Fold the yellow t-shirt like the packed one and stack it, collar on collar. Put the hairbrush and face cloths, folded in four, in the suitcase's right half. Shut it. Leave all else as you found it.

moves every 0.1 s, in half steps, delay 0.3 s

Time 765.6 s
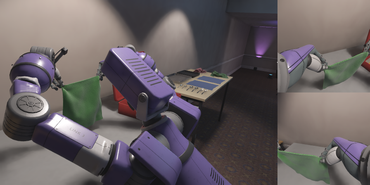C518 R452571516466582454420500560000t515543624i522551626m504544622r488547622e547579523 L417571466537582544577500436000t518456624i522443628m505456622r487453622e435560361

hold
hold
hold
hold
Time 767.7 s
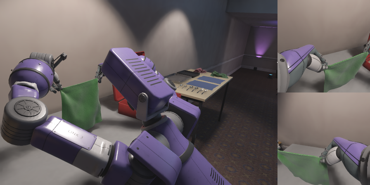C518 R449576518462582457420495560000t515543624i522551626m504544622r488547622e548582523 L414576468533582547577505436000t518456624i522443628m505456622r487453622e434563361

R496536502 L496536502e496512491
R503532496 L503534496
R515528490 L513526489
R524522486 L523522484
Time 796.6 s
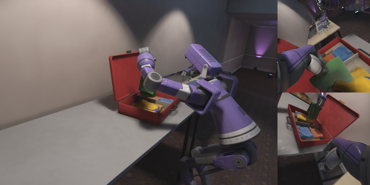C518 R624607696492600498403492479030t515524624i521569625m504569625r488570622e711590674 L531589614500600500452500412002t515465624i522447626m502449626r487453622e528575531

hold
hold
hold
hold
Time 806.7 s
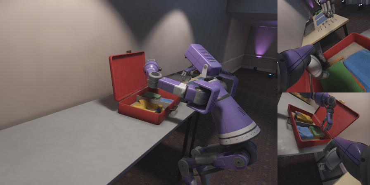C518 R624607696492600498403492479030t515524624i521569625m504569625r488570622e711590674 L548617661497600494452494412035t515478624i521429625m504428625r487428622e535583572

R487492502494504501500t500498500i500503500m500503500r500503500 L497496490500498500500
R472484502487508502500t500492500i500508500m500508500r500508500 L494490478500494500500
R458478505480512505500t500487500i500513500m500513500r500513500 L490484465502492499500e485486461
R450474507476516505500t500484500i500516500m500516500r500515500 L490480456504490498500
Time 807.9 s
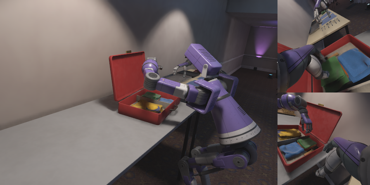C518 R604597698482593469402483505075t515502624i521592626m504592626r487592622e695588682 L544609642499600498463498407035t515478624i521429625m504428625r487428622e528580551

R445478511474518506500 L485494429501486497500e503504425
R444480512474518506500 L483496424499486498500e506506421
R444482512474518506500 L483496419499486498500e511504419
R444484514474518506500 L483496415500484500500
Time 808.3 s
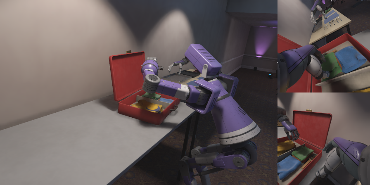C518 R592591699473585454404481521075t515502624i521592626m504592625r487592622e686588684 L541607628499600500471500404035t515478624i521429625m504428625r487428622e527581536

R446484513476518505500 L483496415500484500500
R446486513476518505500 L482498413498484501500
R448486512476516505500 L480498414497486499500
R448486512476516505500e462494501 L482498413499486498500
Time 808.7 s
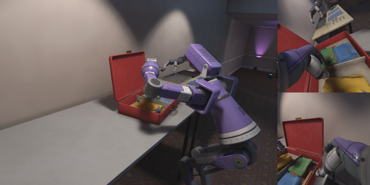C518 R580587702463573443409483537075t515502624i521592626m504592625r487592622e677587686 L537606611500600501482501402035t515478624i521429625m504428625r487428622e529582518

R448486512476516505500e468494498 L483500415499486498500
R450486511478516504500e470492497 L481500416498486501500
R450490511478518504500e466500499 L480500414498486501500
R449484509476518505500e465502497 L479496417500486500500
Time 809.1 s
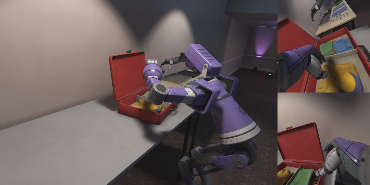C518 R568583704454561436414488550075t515502624i521592626m504592625r487592622e669587686 L533605593500600500493500400035t515478624i521429625m504428625r487428622e535585501

R448488508476516505500e464500495 L481500416500484500500
R445490507476516505500e464496495 L479502412499482498500
R445486507478516506500 L477504413499482498500
R447488506478516504500 L477506418498482501500
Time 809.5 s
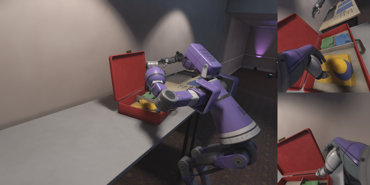C518 R557579706444548432421495562075t515502624i521592626m504592625r487592622e661586685 L529605575500600500503500400035t515478624i521429625m504428625r487428622e545588486

R445488505478516504500 L476508416498480501500e549522460
R446490504478516504500 L477510418500482500500
R446490504478516504500 L476514416500482500500
R448490503478516506500 L477514418498482501500
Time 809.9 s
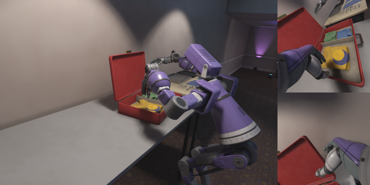C518 R545576708435534432429504570075t515502624i521592626m504592625r487592622e653586684 L525606556500600500517500401034t515478624i521429625m504428625r487428622e557592475

R452492501478516506500 L477514422497482499500
R454494502479514503500 L479512430499484498500e535516481
R463494502486510503500 L484510445500488500500e526514489
R476494501490508503500 L489508463500492500500
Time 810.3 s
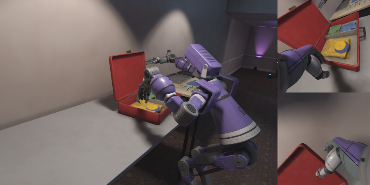C518 R534574709426520435437513576075t515502624i521592626m504592625r487592622e644585681 L520608539500600500530501405034t515478624i521429625m504428625r487428622e568597468

R488496499 L494504478
R496498500
hold
hold
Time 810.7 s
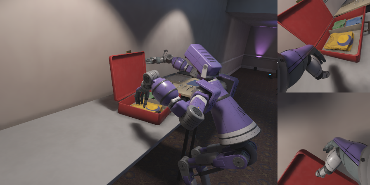C518 R526572709421511439442521579075t515502624i521592626m504592625r487592622e638584679 L516611527500600501539500408034t515478624i521429625m504428625r487428622e574599465

R492502493
R483502484
R475504472
R472502465
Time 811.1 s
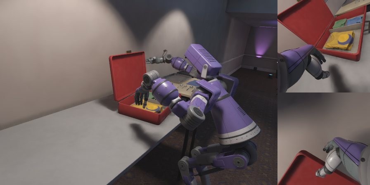C518 R525572709421511440443522579075t515502624i521592626m504592625r487592622e638584679 L516611526500600500539500408034t515478624i521429625m504428625r487428622e574599465

R474500461
R480500463e502488499
R486500471
R492500479
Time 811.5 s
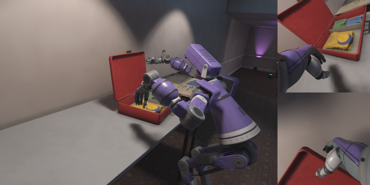C518 R521572704421511440443521579075t515502624i521592626m504592625r487592622e636584678 L516611526500600500539500408034t515478624i521429625m504428625r487428622e574599465

hold
hold
R500500500
hold
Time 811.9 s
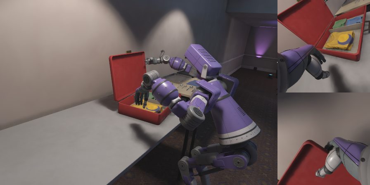C518 R517572698421511440443521579075t515502624i521592626m504592625r487592622e636582678 L516611526500600500539500408034t515478624i521429625m504428625r487428622e574599465

hold
hold
R499500498
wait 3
R501500506t500506500i500495500m500495500r500495500
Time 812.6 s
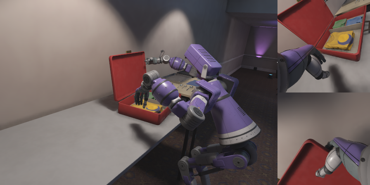C518 R517572697421511440443522579075t515502624i521592626m504592625r487592622e636582678 L516611526500600500539500408034t515478624i521429625m504428625r487428622e574599465

R503500510t500511500i500490500m500489500r500490500
R505500506t500511500i500489500m500489500r500489500
R506498499t501506500i500498500m500499500r500495500
R509498496t501521497i500490499m500495499r500497500
R511498495501498502500t500501500i500498500m500498500
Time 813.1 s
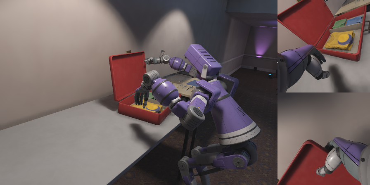C518 R517572698421511440443521579060t515509624i521584626m504584626r487585622e636582678 L516611526500600500539500408034t515478624i521429625m504428625r487428622e574599465

R512498497502498504500t501511498i500490499m500493499
R513496496501496506500t500491501i500502500m500499500
R517496494502494508500i500502500m500501500
R518496491503494510500i500504500
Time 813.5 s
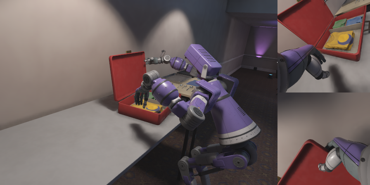C518 R519572697421510439442521579043t515521624i521578625m504579625r488581622e638582679 L516611526500600500539500408034t515478624i521429625m504428625r487428622e574599465

R520496490503494510500
R522496491505492511500
R526496489506488513500
R526496489504484513500
